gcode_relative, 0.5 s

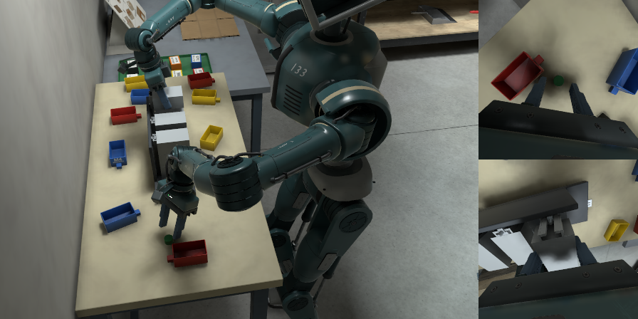R 431 -240 1056, -26 0 -97, -1 -100 0, 55. L 462 162 929, 28 20 -94, 56 -83 -1, 46. Base. Camera 431 971 1875, -14 -73 -67, -98 18 0

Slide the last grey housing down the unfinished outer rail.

T1 G91 G1 X-0.2 Y-0.1 Z-34.1 A0.0 B0.0 C0.0 S45.6
T2 G91 G1 X3.3 Y-0.1 Z-24.9
